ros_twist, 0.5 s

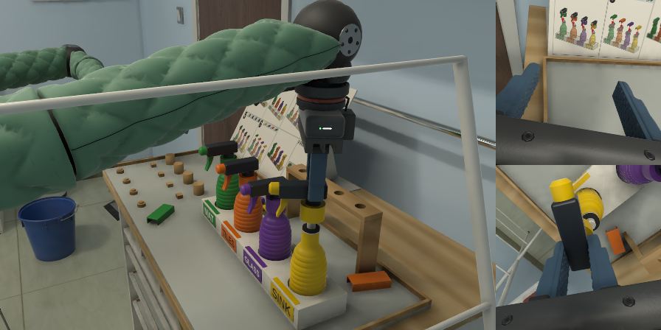R 915 -409 227, -1 0 -100, 14 99 0, 21. L 715 295 113, 91 10 -40, 12 -99 1, 78. Base. Camera 751 -970 498, 11 92 -38, 99 -12 0

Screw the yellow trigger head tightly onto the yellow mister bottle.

right_twist: {linear: {x: 0.001, y: 0.000, z: -0.007}, angular: {x: -0.01, y: 0.00, z: -0.01}}
right_gripper: {position: 0.000}
left_twist: {linear: {x: 0.000, y: 0.001, z: 0.000}, angular: {x: 0.00, y: 0.00, z: 0.00}}
left_gripper: {position: 0.078}
cmd_vel: {linear: {x: 0.000, y: 0.000}, angular: {z: 0.000}}
